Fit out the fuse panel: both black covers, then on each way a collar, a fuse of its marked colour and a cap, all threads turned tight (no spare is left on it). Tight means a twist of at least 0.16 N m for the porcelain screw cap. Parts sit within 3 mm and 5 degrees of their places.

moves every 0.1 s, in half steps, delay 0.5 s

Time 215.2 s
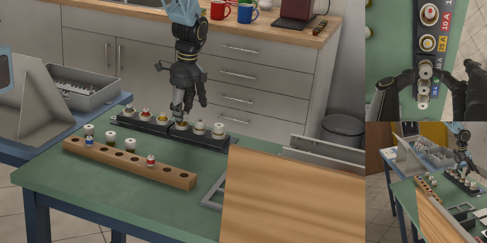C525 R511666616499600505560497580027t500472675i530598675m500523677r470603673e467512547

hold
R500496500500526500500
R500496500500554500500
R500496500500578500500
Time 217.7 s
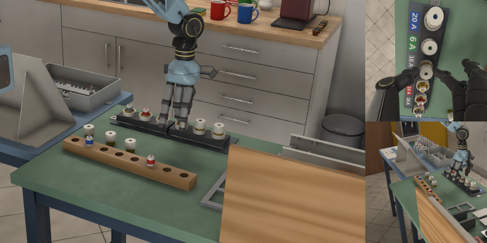C525 R511666616502600496462497408031t500472676i530594676m500526679r470604673e434523569

R499498501496474504500i500516491r500510493
R496494501492446509500i500516490r500514489
R496492501493422507500i500515490
R496490501497408503500i500512491r500509493
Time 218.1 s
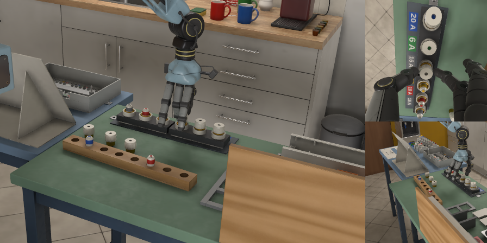C525 R511666615502600496462497408039t500468676i530598675m500530678r470606672e434523569

R497490500500404500500i500508493r500509492
R499494499500402500500i500504496r500505496
R499498499499402499500i500504497r500503497
R499500499499402499500
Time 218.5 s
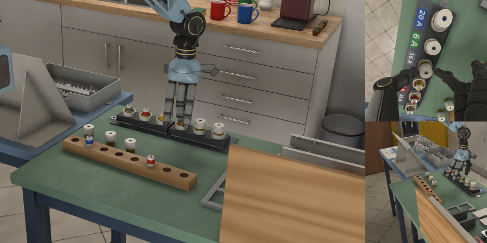C525 R511665616500600492496492400040t500467676i530616664m500531678r470616664e437523568

R497500497500402500500i500504496r500501499
R500500497500402500500i500501499
R501500496500404500500
R500498500500404500500
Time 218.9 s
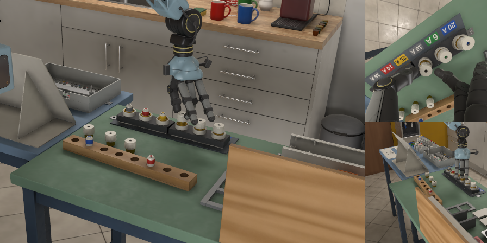C525 R510664616505600494562492422040t500467676i530621660m500531678r470623658e440517566

R500500497499402501500
R501500499499402501500
R503500497500402500500
R500500497500400500500
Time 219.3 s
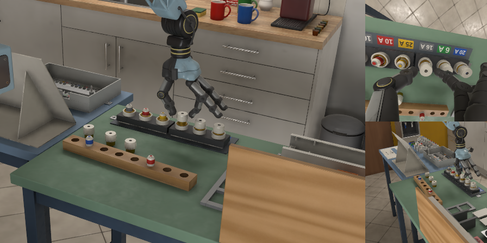C525 R510664616508600499598492482040t500467676i530625657m500531678r470625657e446511561

R501500496500400500500
R501500499500400503500
R504500499500402503500
R503500500500402500500
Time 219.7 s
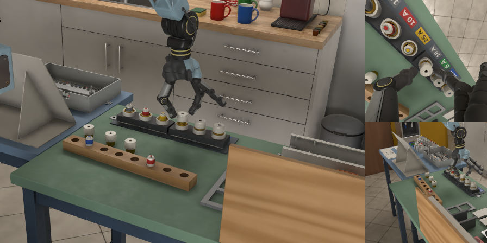C525 R510664616507600504585492552040t500467676i530624657m500531678r470625657e457508554

R501500499500404500500
R500500500499404501500
R503500500500406503500
R503500500501406501500
